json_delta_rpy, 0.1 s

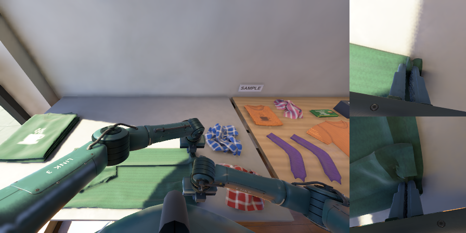R 302 -84 819, 0 0 -100, 0 -100 0, 2. L 512 -80 819, 17 -1 -99, 1 -100 1, 9. Base. Head 0 41. Camera 113 0 1403, 75 0 -66, 0 -100 0

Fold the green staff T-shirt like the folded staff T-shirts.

{"right": {"position": {"x": 0.4, "y": 4.6, "z": 9.6}, "grip": 0.00}, "left": {"position": {"x": -0.5, "y": 4.3, "z": 9.1}, "grip": 0.07}}
